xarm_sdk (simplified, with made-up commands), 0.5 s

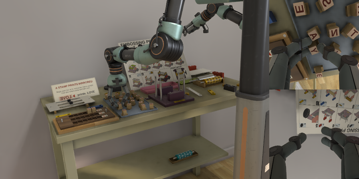R 454 -242 298, 82 -1 -58, 2 100 1, 29, tips 0 -24 146, 12 22 147, -12 22 147. L 393 341 35, 0 0 -100, -56 -83 0, 11, tips 0 15 146, 12 -13 146, -12 -14 147. Base. Camera -606 1045 479, 74 -60 -30, -64 -76 -7
right.set_servo_cartesian([454.1, -242.3, 298.1, 178.8, 54.7, 177.9])
right.set_gripper_position(193)
right.move_thumb(0.0, -23.9, 145.5)
right.move_index(11.5, 21.9, 146.8)
right.move_middle(-11.5, 21.9, 146.8)
left.set_servo_cartesian([392.9, 340.7, 35.2, 179.8, -0.1, -33.8])
left.set_gripper_position(73)
left.move_thumb(0.0, 14.7, 145.6)
left.move_index(11.5, -12.5, 146.3)
left.move_middle(-11.5, -13.9, 147.1)
base.move(0.0, 0.0, 0.0)

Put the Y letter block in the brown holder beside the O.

right.set_servo_cartesian([454.0, -242.3, 298.2, 178.8, 54.7, 177.9])
right.set_gripper_position(194)
right.move_thumb(0.0, -23.7, 145.8)
right.move_index(11.5, 22.2, 146.9)
right.move_middle(-11.5, 22.2, 146.9)
left.set_servo_cartesian([400.9, 366.0, 85.6, 180.7, 0.4, -21.2])
left.set_gripper_position(0)
left.move_thumb(0.0, 7.1, 142.6)
left.move_index(11.5, -8.0, 144.3)
left.move_middle(-11.5, -6.3, 143.7)
